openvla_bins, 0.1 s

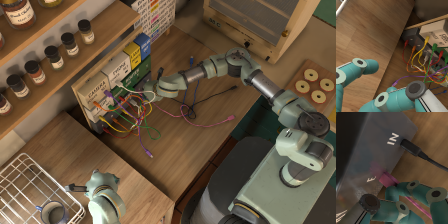R -104 -82 1464, -45 6 89, 62 74 27, 13, tips 0 28 102, 6 12 145, -2 2 143. L -223 202 1051, -30 -17 94, -32 -91 -27, 41, tips 0 -29 102, 24 -14 147, -25 -14 146. Base. Camera 1333, 2 -45 -89

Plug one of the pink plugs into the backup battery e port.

128 128 128 128 128 128 17 128 128 127 127 127 127 128 128 128 128 128 128 128 128 128 73 128 128 128 128 128 128 128 128 128 128 128 128
